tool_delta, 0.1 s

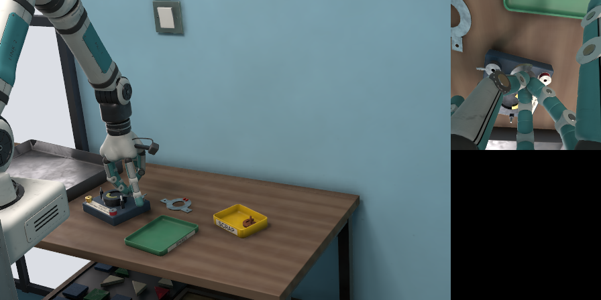R -304 760 1645, 0 100 0, -100 0 -10, 0, tips 0 -7 147, 95 -31 143, 5 6 146, -7 8 148, -90 -29 145. Camera 852, -3 38 92, 100 8 0

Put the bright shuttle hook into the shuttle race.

R458528503499499493499t500508495i504499497m495496497r506490493l500500500
